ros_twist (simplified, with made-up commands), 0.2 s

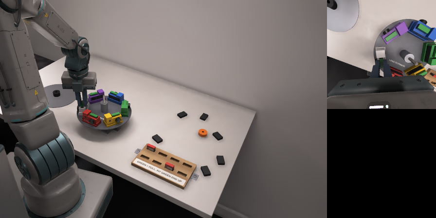R 412 84 109, 0 -1 -100, 28 -96 1, 9. Camera -363 -355 759, 78 14 -61, 23 -97 8

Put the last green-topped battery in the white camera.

twist: {linear: {x: 0.001, y: 0.000, z: 0.025}, angular: {x: 0.00, y: -0.01, z: 0.00}}
gripper: {position: 0.021}
